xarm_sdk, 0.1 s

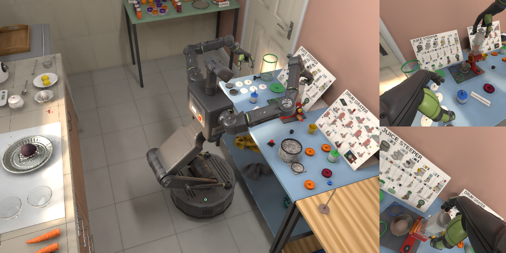R 615 -133 287, 0 1 -100, 98 -21 -1, 77, tips 15 1 124, 24 93 125, 6 93 125, -10 41 65, -21 40 59. L 443 229 239, -10 -48 -87, -98 22 -1, 76, tips 15 -1 125, 23 -93 126, 6 -92 125, -10 -40 66, -21 -39 59. Base. Camera -753 -1244 1569, 32 62 -72, 89 -45 0
right.set_servo_cartesian([614.8, -133.3, 286.7, -179.7, -0.6, 77.8])
right.set_gripper_position(682)
right.move_thumb(15.1, 0.6, 124.3)
right.move_index(23.7, 92.5, 125.3)
right.move_middle(6.1, 92.7, 125.4)
right.move_ring(-10.0, 41.1, 64.8)
right.move_little(-21.3, 39.7, 58.7)
left.set_servo_cartesian([442.9, 228.9, 239.1, -179.5, -29.4, -102.7])
left.set_gripper_position(677)
left.move_thumb(15.2, -1.1, 124.6)
left.move_index(23.3, -92.6, 125.6)
left.move_middle(6.3, -92.4, 125.0)
left.move_ring(-9.7, -40.5, 66.0)
left.move_little(-20.9, -39.5, 59.3)
base.move(0.0, 0.0, 0.0)

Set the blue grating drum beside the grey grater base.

right.set_servo_cartesian([610.2, -139.5, 322.7, -179.7, -0.6, 77.5])
right.move_thumb(14.8, 0.7, 124.2)
right.move_index(23.6, 92.5, 125.1)
right.move_middle(6.0, 93.1, 125.3)
right.move_ring(-10.0, 40.1, 65.9)
right.move_little(-21.4, 38.8, 59.3)
left.set_servo_cartesian([442.8, 229.2, 239.1, -179.5, -29.3, -102.7])
left.set_gripper_position(676)
left.move_thumb(15.3, -1.0, 124.5)
left.move_index(23.3, -92.8, 125.6)
left.move_middle(6.3, -92.6, 125.0)
left.move_ring(-9.7, -40.5, 65.6)
left.move_little(-20.7, -39.5, 59.3)
